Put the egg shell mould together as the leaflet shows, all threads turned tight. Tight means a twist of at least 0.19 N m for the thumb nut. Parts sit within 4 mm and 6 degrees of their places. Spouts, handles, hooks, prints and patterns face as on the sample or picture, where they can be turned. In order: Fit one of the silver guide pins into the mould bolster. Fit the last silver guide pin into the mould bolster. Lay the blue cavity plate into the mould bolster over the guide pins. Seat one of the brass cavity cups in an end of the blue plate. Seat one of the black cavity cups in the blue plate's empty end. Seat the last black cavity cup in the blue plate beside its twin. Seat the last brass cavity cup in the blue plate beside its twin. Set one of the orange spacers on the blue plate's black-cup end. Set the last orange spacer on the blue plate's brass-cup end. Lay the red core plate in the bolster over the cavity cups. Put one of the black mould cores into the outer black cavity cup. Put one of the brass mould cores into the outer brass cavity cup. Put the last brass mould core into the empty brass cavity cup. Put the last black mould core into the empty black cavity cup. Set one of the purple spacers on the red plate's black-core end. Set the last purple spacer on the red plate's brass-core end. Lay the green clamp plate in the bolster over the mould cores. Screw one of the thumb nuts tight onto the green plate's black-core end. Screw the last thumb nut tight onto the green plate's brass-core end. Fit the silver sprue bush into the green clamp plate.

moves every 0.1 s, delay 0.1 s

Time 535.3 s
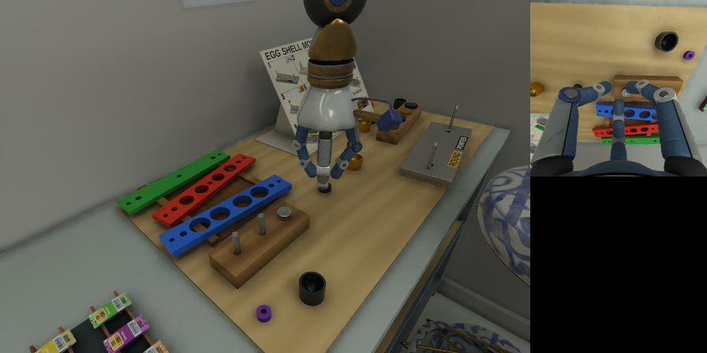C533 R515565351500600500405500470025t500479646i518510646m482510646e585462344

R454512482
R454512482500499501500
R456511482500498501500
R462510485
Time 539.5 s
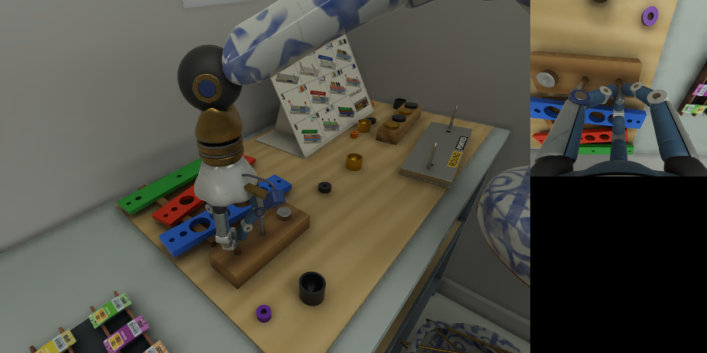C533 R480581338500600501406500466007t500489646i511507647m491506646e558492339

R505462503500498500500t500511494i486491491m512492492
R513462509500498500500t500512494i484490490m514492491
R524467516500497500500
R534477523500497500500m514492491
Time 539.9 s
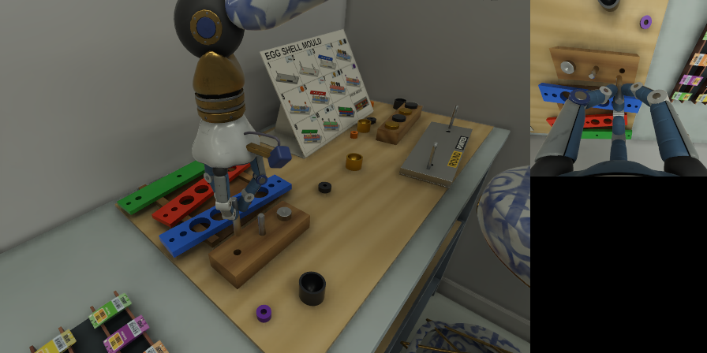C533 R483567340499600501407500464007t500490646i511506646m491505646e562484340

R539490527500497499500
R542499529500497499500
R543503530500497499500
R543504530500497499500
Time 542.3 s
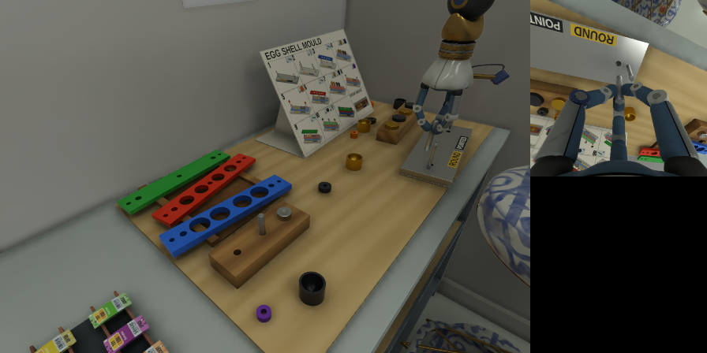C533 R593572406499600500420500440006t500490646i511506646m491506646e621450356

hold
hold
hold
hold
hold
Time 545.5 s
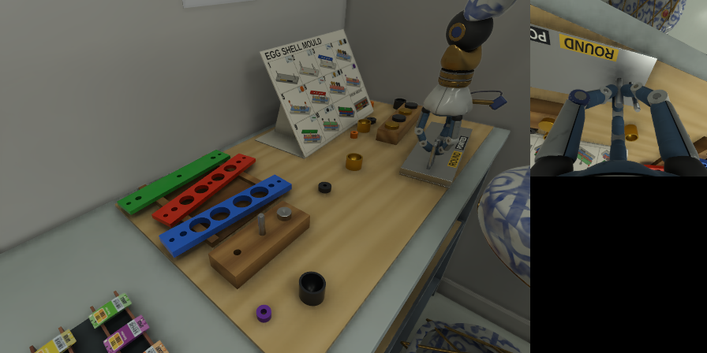C533 R594585405501600500420501440006t500490646i510506645m490504645e614454365

R500497500i501500500m499500500
R500493500t500499500i501500500m499501500
R500486500501500501500t500499499i501501499m499501499
R500482499t500498499i501501499m499501499
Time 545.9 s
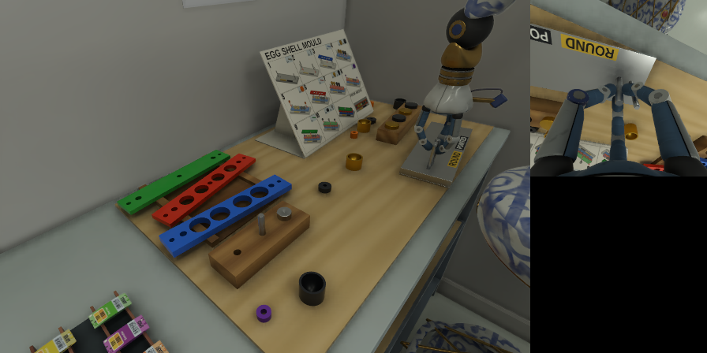C533 R594583405501600499420501440010t500488646i512507646m488505646e614454364

R500484499
R499489500
Rt500499501m499501501
R500499500t500498501i501500501m499502501
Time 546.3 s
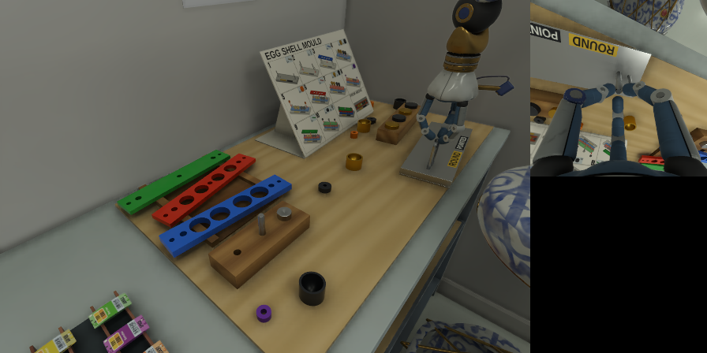C533 R594576405500600500420501440013t500486645i513508645m488506645e618451358

Rm499502501
Rm499502501
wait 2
R500500500500500501500t500505500i496498500m504498500
R500501500
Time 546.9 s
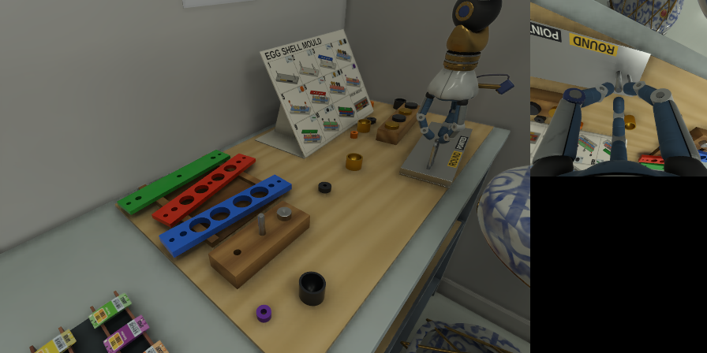C533 R594576405500600500420500440015t500485647i513508646m487508647e618451358

R500502500t500505500i496498500m504497500
R500502500t500505500i496498500m504497500
R500502500t500505500i496498500m504497500
R500503500t500499500i496497500m505497500
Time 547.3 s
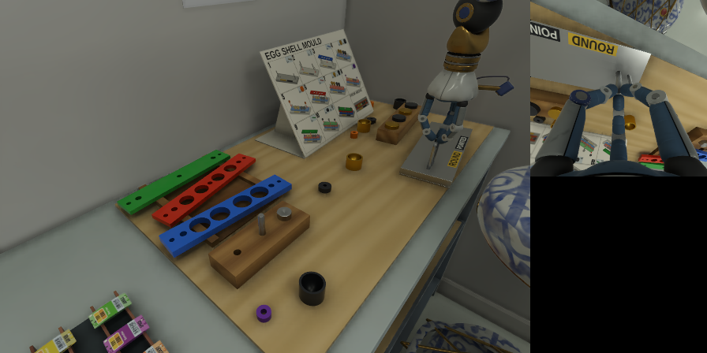C533 R594577405499600500420500440005t500490647i509506647m491505647e618451359

R500505500t500501499i499499499m502499499
R500508500t500506497i493495495m507496495
R501511500i493496496
R500513499
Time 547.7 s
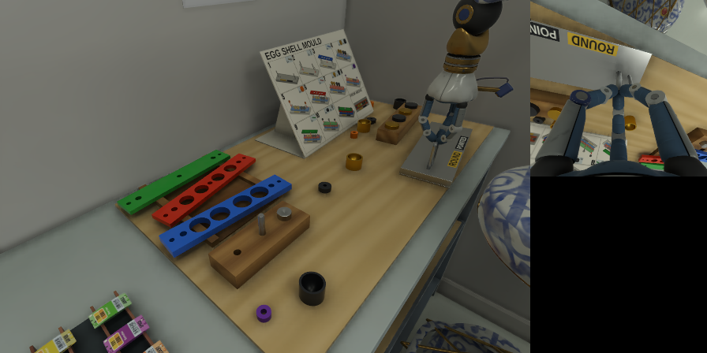C533 R594578405499600501420500440003t500491646i508506646m492504646e617452360

R500514499
R500514500
hold
R500511500
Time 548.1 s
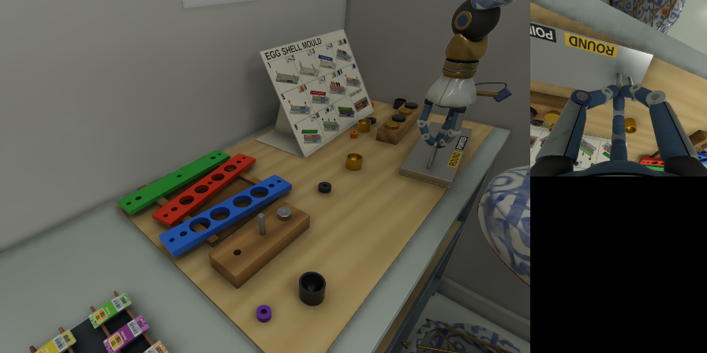C533 R594580405499600501420500440003t500492646i508507646m492505646e616452362

hold
hold
R500512500
R500513500
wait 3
R500508500t500503499i497497499m504498499
R500501500t500500501i499500500m501500500
R499488499500501499500t500499500i501500500m499500500
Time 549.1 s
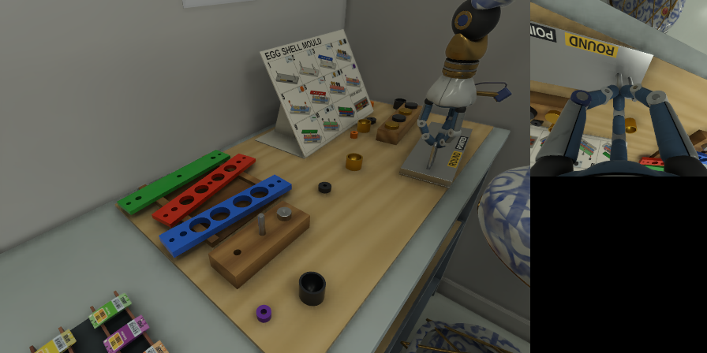C533 R594580405499600501420500440004t500491646i509507646m492505646e617452361

R495475497500503500500t500498500i501501500m499501500
R483470490500506500500t500495500i504502500m496502500
R470474483500508500500t500490500i509504500m491505500
R459485478500509500500t500491500
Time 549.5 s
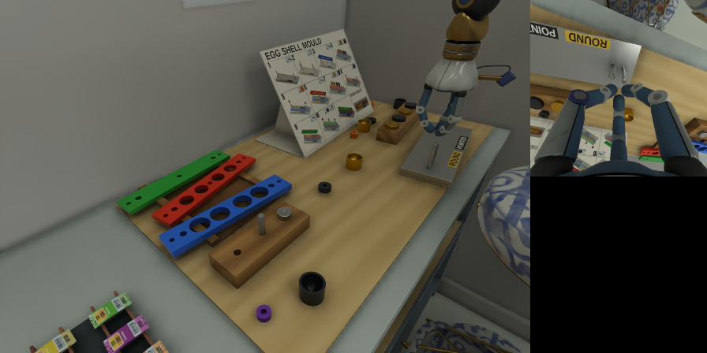C533 R587568401500600501415500447012t500486646i512509646m488507646e620449352

R455495475499509500500i505502501m494503501
R453501474499509500500i502500501
R453504473499509501500
R452504473500509501500t500499500
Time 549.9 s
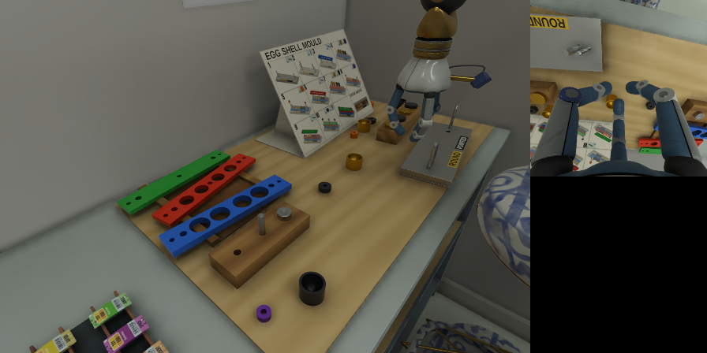C533 R569567391500600501409501458024t500480646i517511647m483510647e616450351

R453504474500509501500
R453504473500509501500
R453504473499509501500
R453504474499509501500
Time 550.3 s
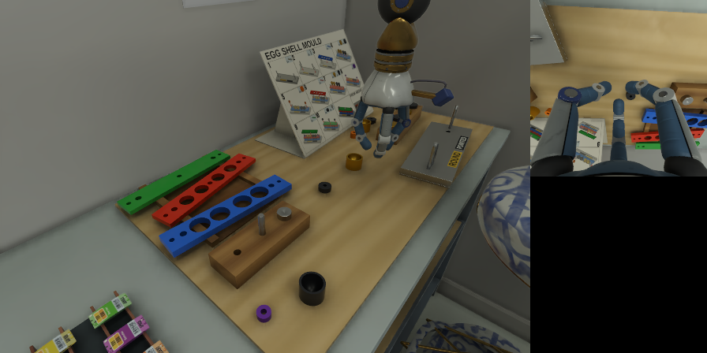C533 R547569379500600501404500471025t500479646i517510647m483510647e605453352

R453504474500510501500
R453504474500510501500
R453504474500509501500
R454504474500509501500
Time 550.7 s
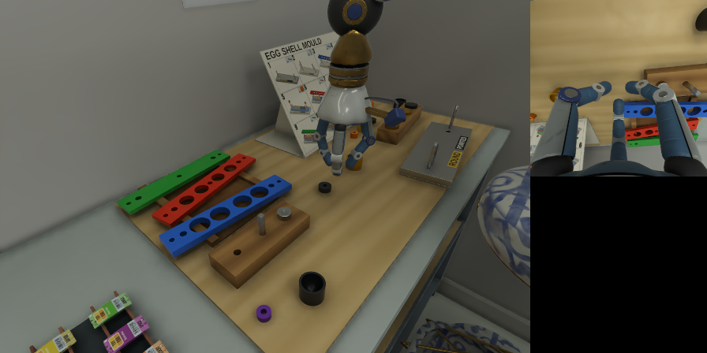C533 R526570367500600501401500485025t500479646i517510647m483510647e591459351

R454504474500509501500
R453503474500509501500
R454503475500509501500
R460503478500508501500
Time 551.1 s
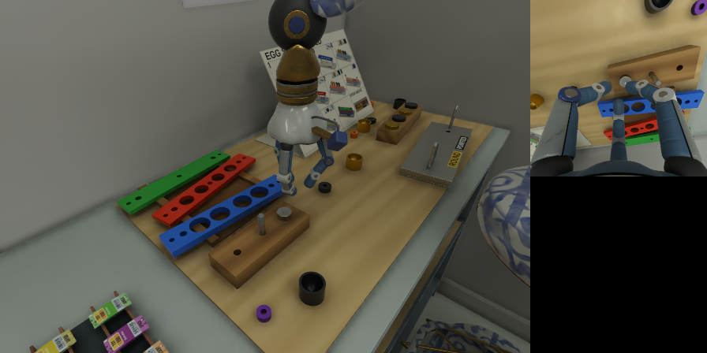C533 R505572356500600501400500499025t500479646i517510647m483510647e577468347

R468503482500506501500
R478502488500504501500
R487501493
R494500497499501501500
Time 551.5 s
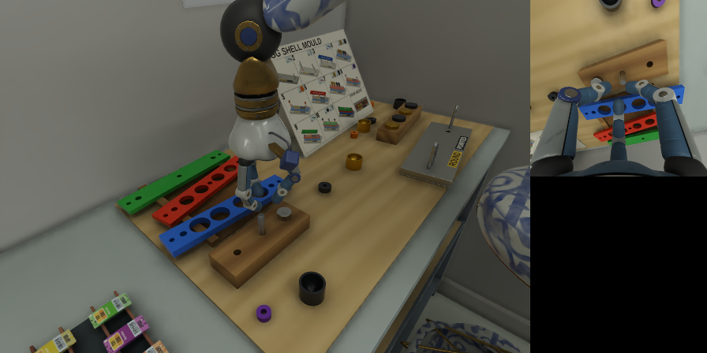C533 R492573349500600501400500508025t500479646i517510647m483510647e567478344

R498500500
hold
hold
hold
R500503501
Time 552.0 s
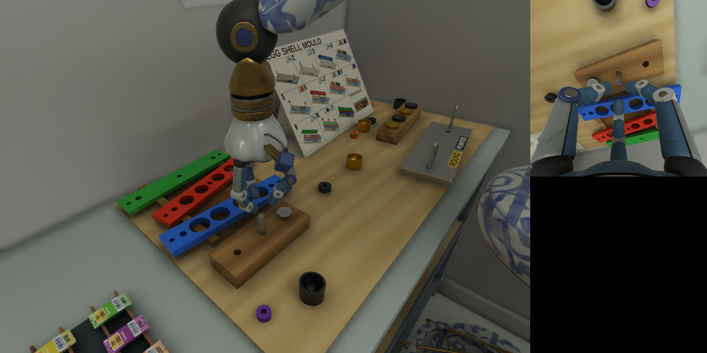C533 R491573348500600500400500508025t500479646i517510647m483510647e566479344

R500508501
R500515500
R500520500
R499520500
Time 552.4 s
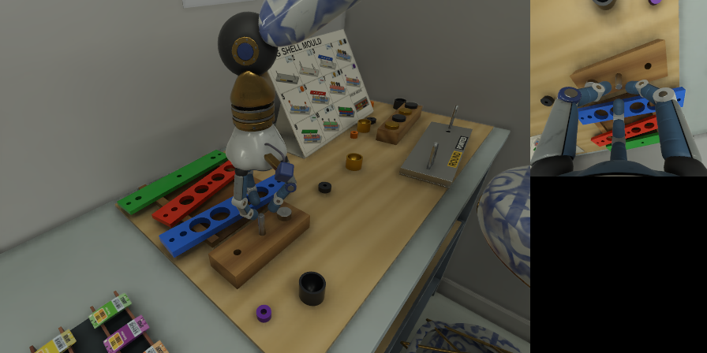C533 R491578349500600500400500508025t500479646i517510647m483510647e565480344

R499517500
R500513500
R501508500
R501504501
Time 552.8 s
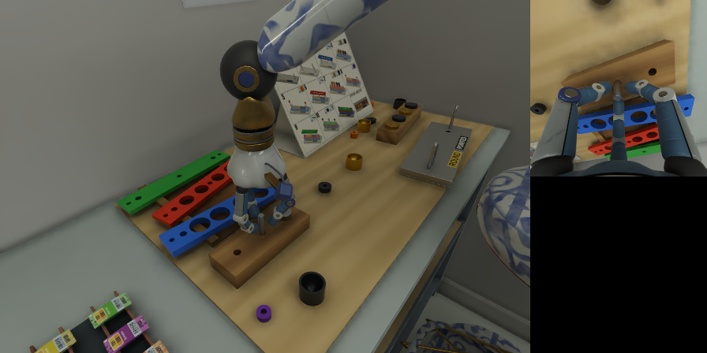C533 R491585349500600500400500508025t500479646i517510647m483510647e563484344

hold
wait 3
Rt500504500i495497500m504497500
hold
Rt500504501i495497500m505497500
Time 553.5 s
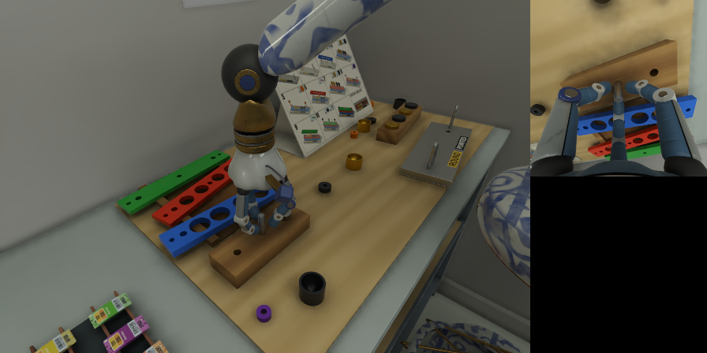C533 R491585349500600500400500508023t500480646i517510647m483510647e562484344

Rt500504501i495497500m505497500
Rt500505500i495497500m505497500
Rt500506500i495497500m505497500
Rt500501499i499499499
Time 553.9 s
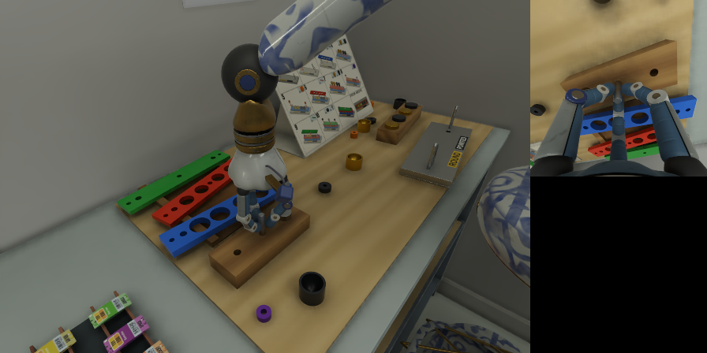C533 R491585349500600500400500508010t500486647i511506647m489506647e562484344

Rt500505497i493496496m507496496
Rt500510494i487492491m513493491
hold
R500497500i488493493m511494493
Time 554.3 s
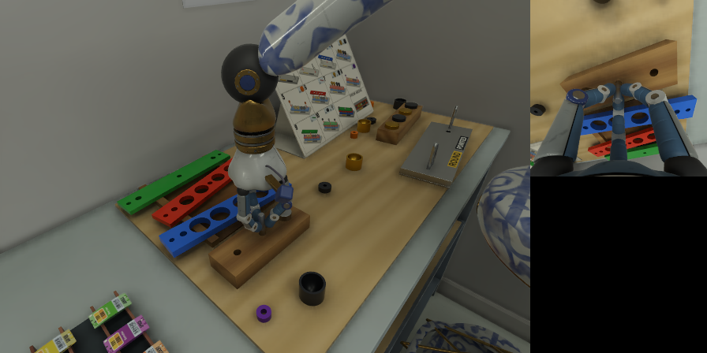C533 R491586349500600500400500508007t500487646i510505647m491505647e562484344

R500492500
R500484500
R500475500
R506472504i487493493
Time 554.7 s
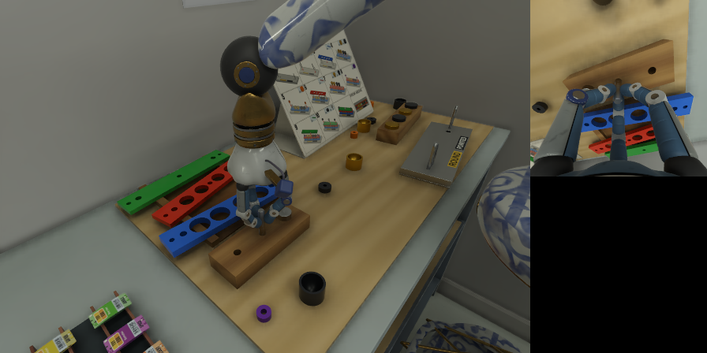C533 R491582349500600500400500508007t500487646i509505646m491505646e563483344

R518474512t500511495i486492492m513492492
R529481521500501500500t500512494i484490490m515491491
R536490528t500513494m516491490
R540496531
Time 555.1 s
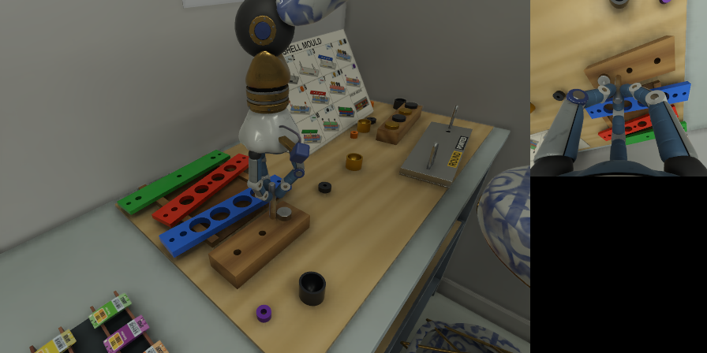C533 R500571355499600500400499509006t500487646i509505647m491505646e574471347

R542498532e525479508
R543499531e524482507
R542500531
R542500532500501499500
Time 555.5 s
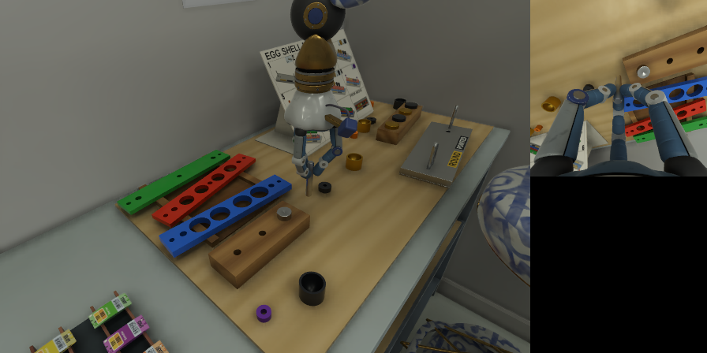C533 R519571369499600500400499509006t500487647i509505647m491505646e586462351

R542500532
R541500531
R541500531
R542500531
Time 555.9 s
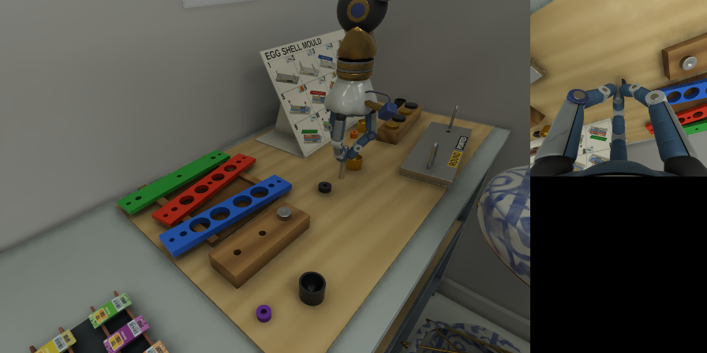C533 R538571383499600500400499510006t500487647i509505647m491505646e597457355

R542500532
R541499532500501499500
R541499531
R542500531
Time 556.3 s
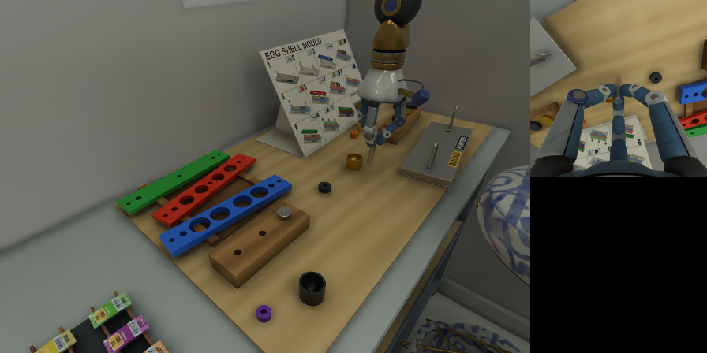C533 R557571397499600500401499510006t500487647i509505647m491505646e605454358

R542500532
R541500531
R541500531501501499500
R542500531
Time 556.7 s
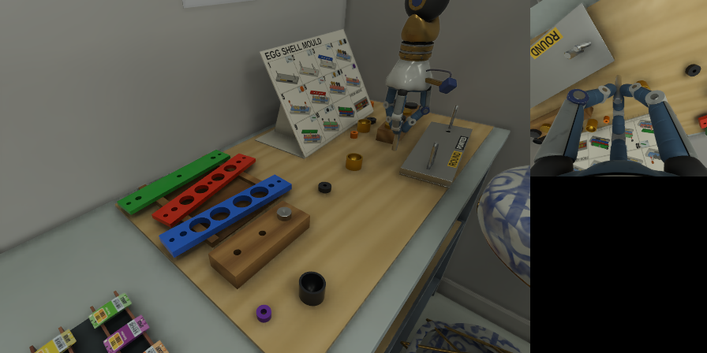C533 R576571411499600500401499511006t500487647i509505647m491505646e611454362

R542500531
R541500532
R541500532
R542500531500501500500
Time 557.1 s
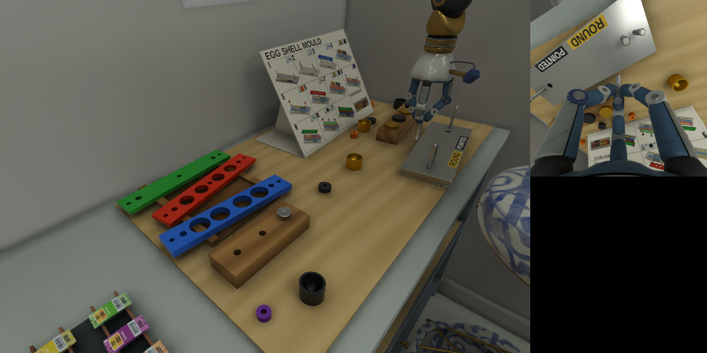C533 R592571423500600500401500511006t500487647i509505647m491505646e615454367

R542500531
R541500531
R540500531
R538500529
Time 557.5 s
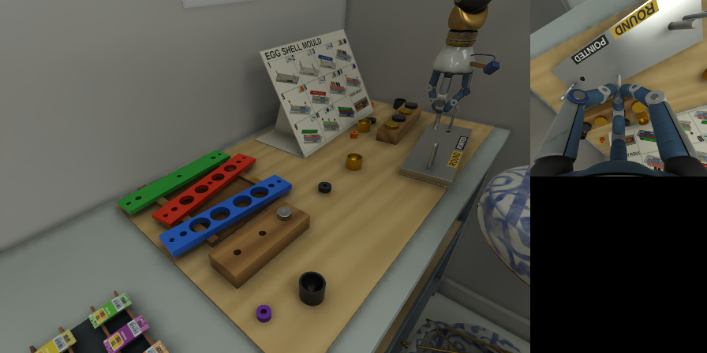C533 R611571436499600500401499512006t500487647i509505647m491505646e620457375

R532500524
R523500517
R515500511
R508500506t500513493i485489489m515491490e498503504
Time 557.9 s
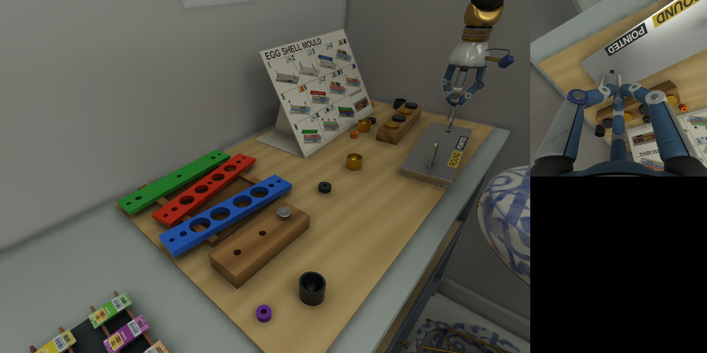C533 R626572447499600500401500512006t500487647i509505647m491505646e624461382

R503500502
R500499500501501499500
hold
R500500500500500500500
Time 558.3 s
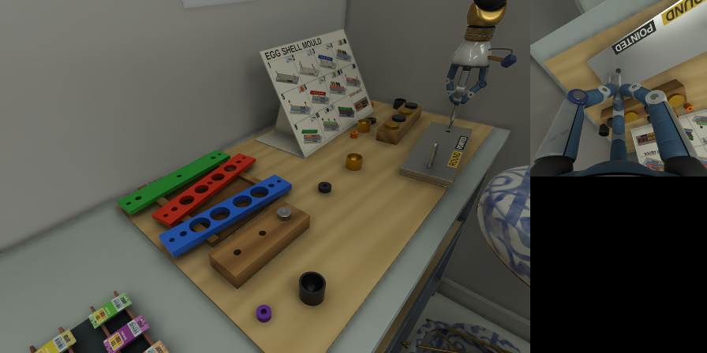C533 R628572448500600500401500513006t500487646i509505646m491505646e624461383

hold
hold
hold
R500503499500500499500
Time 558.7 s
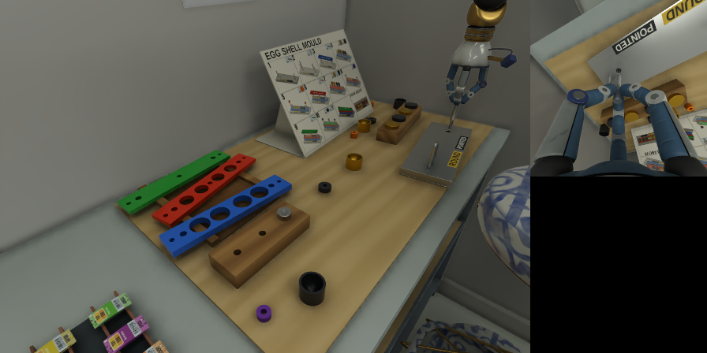C533 R628572448500600500401500513006t500487646i509505646m491505646e624461383

R500508499
R499513499500500499500
R499516499500500499500
R500514500
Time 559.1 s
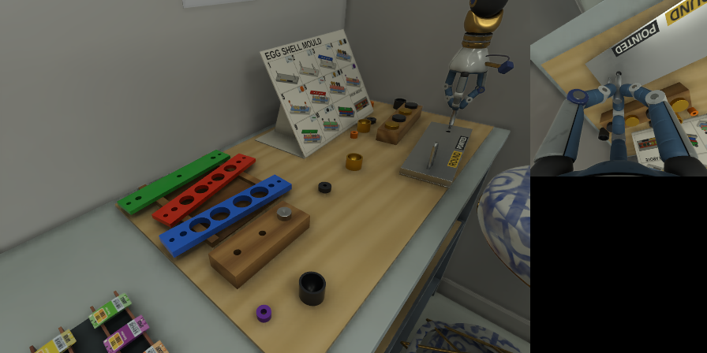C533 R628576448502600500401502513006t500487646i509505646m491505646e623462384

R500510500
R500507501
R499506501
R499505501
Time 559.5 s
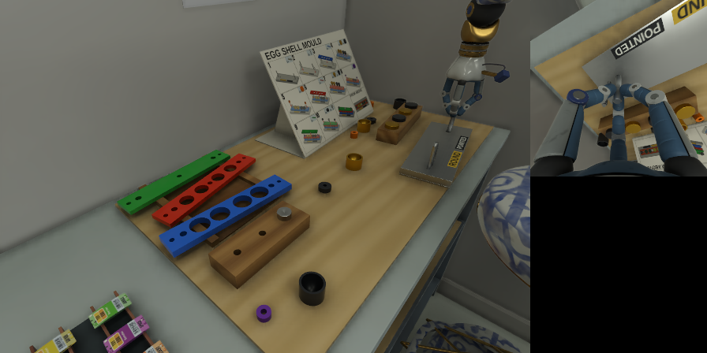C533 R628581448502600500401502513006t500487646i509505646m491505646e622465388

R500503500
hold
hold
hold
R500504499t500515492i482488488m518489488
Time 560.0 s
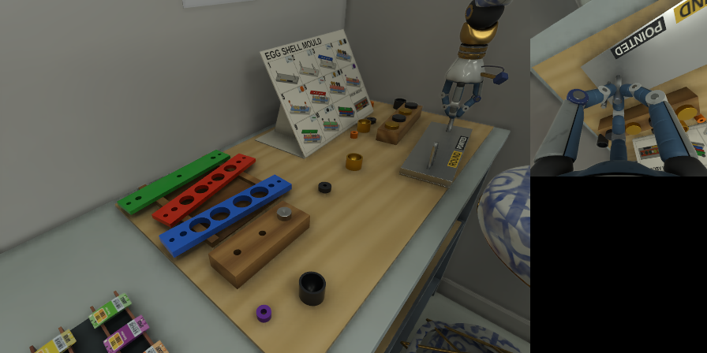C533 R628582448502600501401502513006t500487646i509505646m491505646e622465388

R500507499t500516491i482487487m518489487
R500510500
R500512500
R500510499
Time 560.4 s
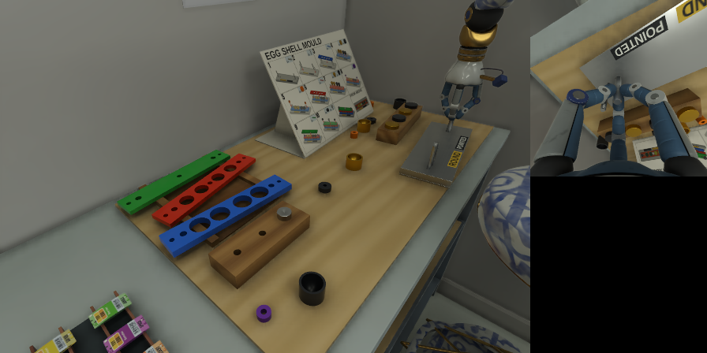C533 R628583448502600501401502513006t500488646i509505646m491505645e622466389

R500508499
hold
hold
R500503500t500512494i486491491m513492492
R500500500t500504498i495497497m505497497
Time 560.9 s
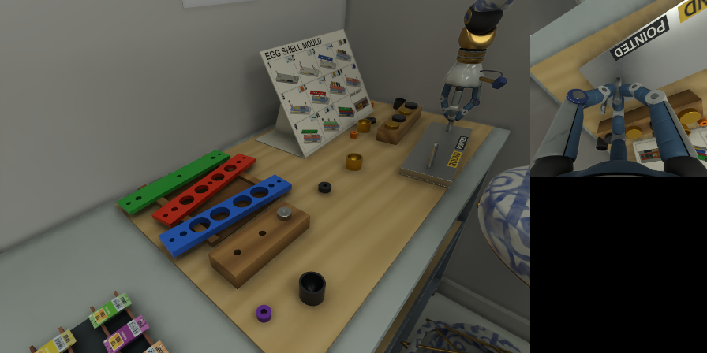C533 R628584448502600501401502512006t500487646i509505646m491504645e622466389

R500496500t500499500i501500500m500501500
R501490500t500499500i501500500m499501500
R501483500500500501500t500499500i501501500m499501500
R501480500t500498499i501501499m498500499
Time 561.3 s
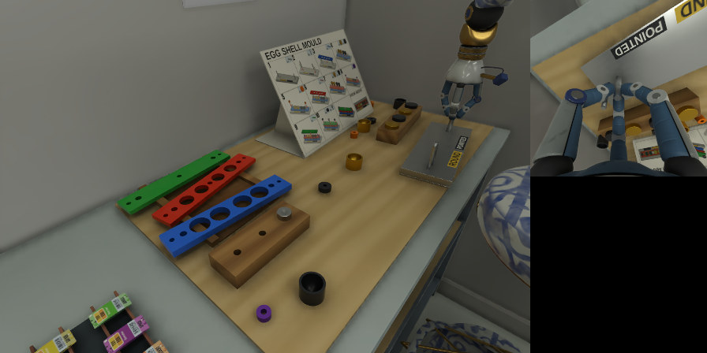C533 R628581448502600500401502513010t500485647i511506647m490506646e623465388

R501483500500500501500
R500488500t500499500i502501500m498501500
R500494500i502502501m498502501
Rm498502501
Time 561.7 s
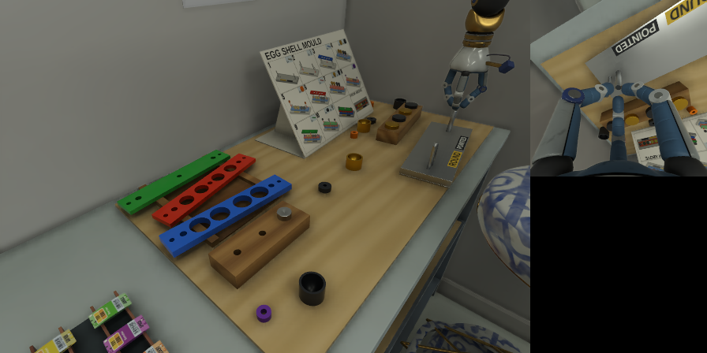C533 R628575448500600501401500512013t500483646i512507646m488506645e624462384

Ri502501500
Rm498501501
Ri501500500
hold
Rt500503500i498499500m502499500
Rt500505500i496498500m504498500
R500501500m504498500
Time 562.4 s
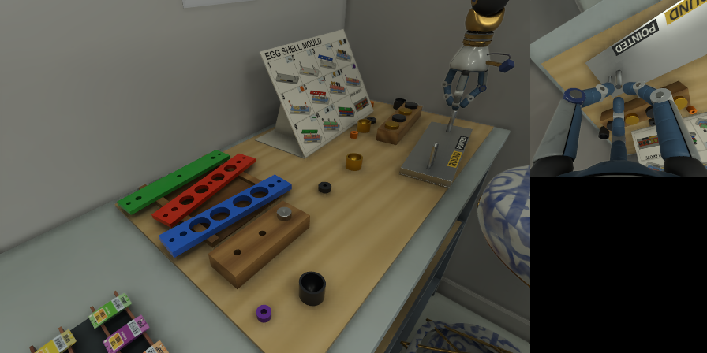C533 R628574448500600500401500512013t500486647i513507646m487507647e624462384

R500502500t500505500i496498500m504497500
R500502500t500505500i496498500m505497500
R500503500t500505500i496498500m505497500
R500505500t500505500i496498500m505497500
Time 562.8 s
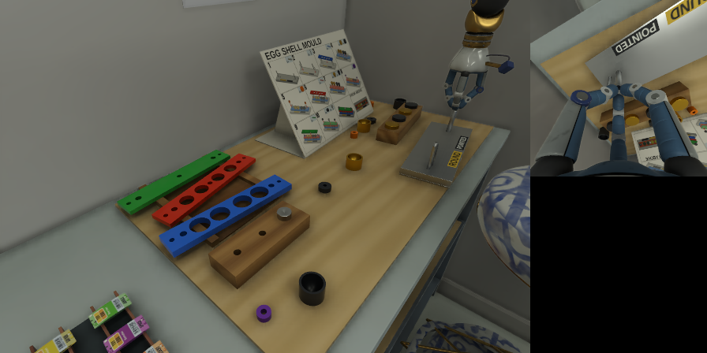C533 R628576448500600500401500512002t500492647i509505647m492504647e624463385

R500507500t500504500i496497500m504498500
R500508500t500501499i499499499m503498498
R500509500t500506497i493496496m509495495
R500513500t500506497i492495495m510494494
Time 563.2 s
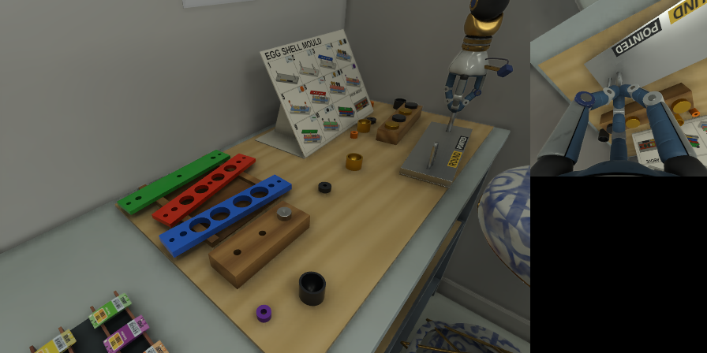C533 R628577448500600501401500513000t500494646i508505647m493505648e624463386

R500515500
R499515500
R499515499t500505498
hold
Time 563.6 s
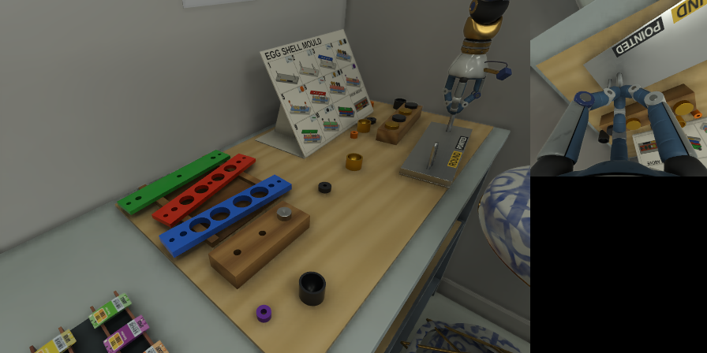C533 R628579449500600501401500513000t500495645i507506646m494506647e624464387

hold
R499510499t500499500i496496498m504495497
R498503499t500479504i515506502m485506501
R496493498499501500500t500459503i535518502m464519501
R491483495500502500500t500456502i541523500m459523500
R477483488501503500500t500467498
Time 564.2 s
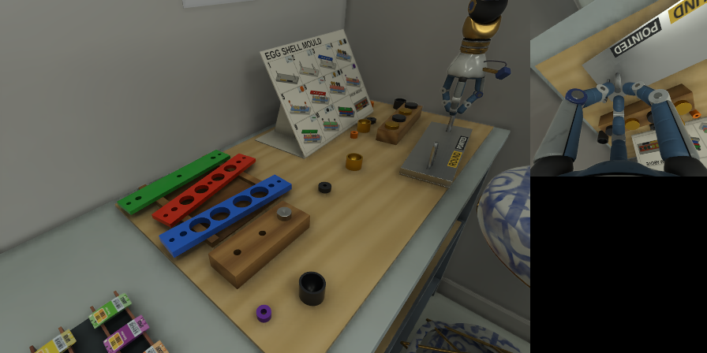C533 R627577448500600500401500514048t500467649i527516649m473515649e623462384

R463492481500505501500
R456499478499506501500
R454502476500507500500t500498499
R454503476500507500500
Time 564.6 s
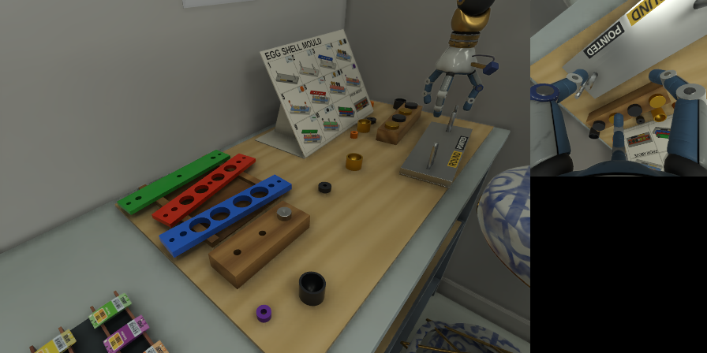C533 R610574440500600501402500521097t500443647i549528647m452528647e617459376

R454503476499506500500
R454503477500506500500
R454503477500506501500
R454504476499506501500
